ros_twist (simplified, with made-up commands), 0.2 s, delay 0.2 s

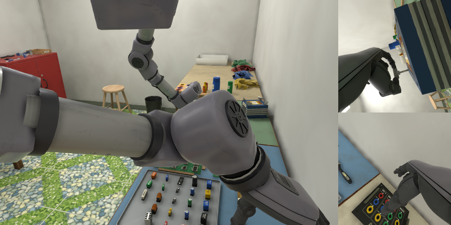R 219 -351 1000, 0 0 -100, 100 0 0, 96, tips 15 -12 123, 26 105 124, 5 106 125, -16 106 122, -40 102 103. L 164 675 896, -43 85 -30, -86 -49 -14, 13, tips 15 -26 108, 23 -65 110, 5 -44 64, -12 -43 56, -28 -40 51. Base. Camera 69 -599 1316, -2 92 -40, 100 1 -2

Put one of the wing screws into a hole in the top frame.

right_twist: {linear: {x: 0.000, y: 0.000, z: 0.000}, angular: {x: 0.00, y: 0.00, z: 0.00}}
right_gripper: {position: 0.096}
right_thumb: {thumb_x: 0.000, thumb_y: 0.000, thumb_z: 0.000}
right_index: {index_x: 0.000, index_y: 0.000, index_z: 0.000}
right_middle: {middle_x: 0.000, middle_y: 0.000, middle_z: 0.000}
right_ring: {ring_x: 0.000, ring_y: 0.000, ring_z: 0.000}
right_little: {little_x: 0.000, little_y: 0.000, little_z: 0.000}
left_twist: {linear: {x: 0.000, y: 0.000, z: -0.005}, angular: {x: 0.00, y: 0.00, z: 0.00}}
left_gripper: {position: 0.000}
left_thumb: {thumb_x: 0.000, thumb_y: 0.000, thumb_z: 0.000}
left_index: {index_x: 0.000, index_y: 0.000, index_z: 0.000}
left_middle: {middle_x: 0.000, middle_y: 0.000, middle_z: 0.000}
left_ring: {ring_x: 0.000, ring_y: 0.000, ring_z: 0.000}
left_little: {little_x: 0.000, little_y: 0.000, little_z: 0.000}
cmd_vel: {linear: {x: 0.000, y: 0.000}, angular: {z: 0.00}}
